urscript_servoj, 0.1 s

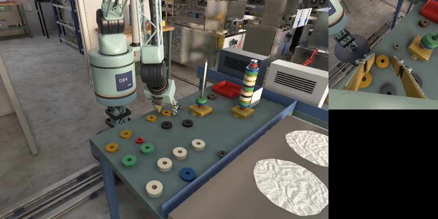R joints 16 51 120 35 42 9, 555 -17 31, -30 49 -82, 85 52 0, 69. Torso joints 162. Camera 1252 -669 609, -63 58 -52, 67 75 2
servoj([0.2837, 0.8896, 2.0909, 0.6129, 0.7397, 0.1635])
rq_move(155)
set_torso([0.162])

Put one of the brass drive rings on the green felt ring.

servoj([0.2838, 0.8904, 2.0912, 0.6135, 0.7387, 0.1626])
rq_move(192)
